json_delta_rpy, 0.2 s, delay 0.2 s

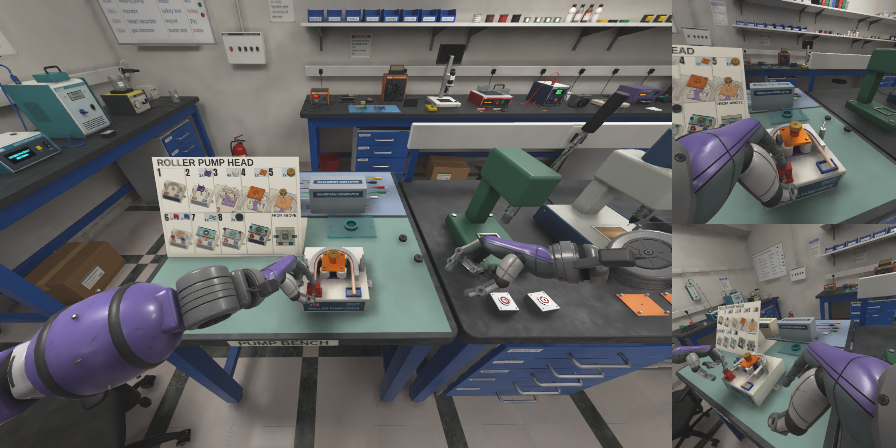R 386 -237 185, -19 68 -71, 96 27 0, 26, tips 15 18 124, 15 75 125, 6 44 74, -10 40 66. L 409 55 111, 1 -58 -82, -100 -1 0, 15, tips 15 -25 124, 15 -68 125, 7 -44 74, -10 -40 66. Base. Head 0 41. Camera 135 0 545, 75 0 -66, 0 -100 0

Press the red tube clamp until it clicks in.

{"left": {"position": {"x": -0.1, "y": -0.2, "z": -5.1}, "rotation": {"roll": 0.3, "pitch": -0.1, "yaw": -0.1}}}
